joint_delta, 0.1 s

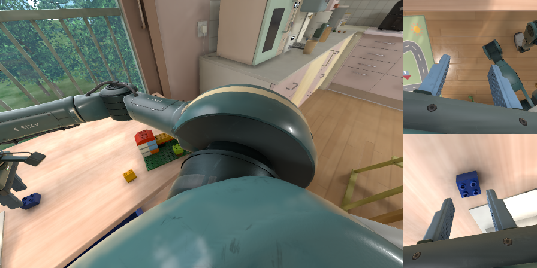R joints 83 18 -84 68 -97 76 -5, 591 -47 52, 15 21 -97, -81 59 0, 46. L joints 123 47 -102 112 115 -93 22, 392 186 221, 0 0 -100, -66 -75 -1, 54. Torso joints 250. Base. Head -71 45. Camera 56 -77 440, 23 -67 -71, -95 -32 0

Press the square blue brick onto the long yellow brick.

R500503500506500500504500 B500500500
